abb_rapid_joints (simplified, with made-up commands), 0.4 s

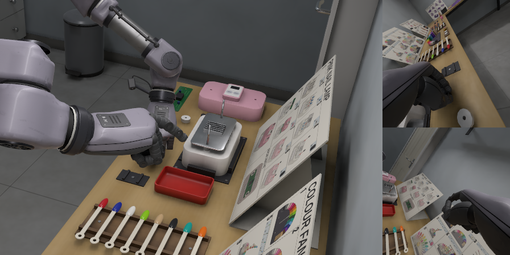R joints -34 23 127 66 -38 -53, 329 -200 293, 35 33 -88, 64 60 48, 0, tips 32 78 95, 26 110 122, 5 41 64, -11 37 59, -27 36 54. L joints -19 2 79 46 -58 -99, 196 181 15, 0 0 -100, -26 97 0, 6, tips 15 -36 124, 21 -57 125, 5 -58 125, -12 -42 59, -28 -40 53. Torso joints 700. Base. Camera 535 -800 759, -20 82 -53, 95 30 10
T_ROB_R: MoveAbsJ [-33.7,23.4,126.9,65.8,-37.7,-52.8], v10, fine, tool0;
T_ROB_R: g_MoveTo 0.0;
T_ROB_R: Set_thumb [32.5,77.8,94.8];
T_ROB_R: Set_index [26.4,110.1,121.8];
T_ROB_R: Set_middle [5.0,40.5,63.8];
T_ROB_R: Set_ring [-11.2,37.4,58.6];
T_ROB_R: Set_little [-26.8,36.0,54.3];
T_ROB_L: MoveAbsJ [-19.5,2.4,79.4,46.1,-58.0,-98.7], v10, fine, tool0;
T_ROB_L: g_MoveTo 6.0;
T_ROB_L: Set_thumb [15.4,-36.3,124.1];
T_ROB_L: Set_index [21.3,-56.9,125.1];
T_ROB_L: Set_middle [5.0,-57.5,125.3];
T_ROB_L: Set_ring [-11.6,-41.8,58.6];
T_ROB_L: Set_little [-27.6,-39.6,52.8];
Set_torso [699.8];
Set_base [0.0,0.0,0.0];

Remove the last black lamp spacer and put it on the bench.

T_ROB_R: Set_thumb [32.4,78.6,94.7];
T_ROB_R: Set_index [26.7,110.2,121.7];
T_ROB_R: Set_middle [5.0,40.5,63.7];
T_ROB_R: Set_ring [-11.1,37.2,58.4];
T_ROB_R: Set_little [-26.7,36.0,54.2];
T_ROB_L: MoveAbsJ [-19.7,2.4,79.5,46.1,-57.6,-98.4], v10, fine, tool0;
T_ROB_L: g_MoveTo 7.8;
T_ROB_L: Set_thumb [15.3,-35.2,124.1];
T_ROB_L: Set_index [21.3,-58.1,125.0];
T_ROB_L: Set_middle [5.0,-58.6,125.3];
T_ROB_L: Set_ring [-11.6,-41.8,58.7];
T_ROB_L: Set_little [-27.8,-39.3,52.1];
Set_base [0.0,-0.1,0.0];
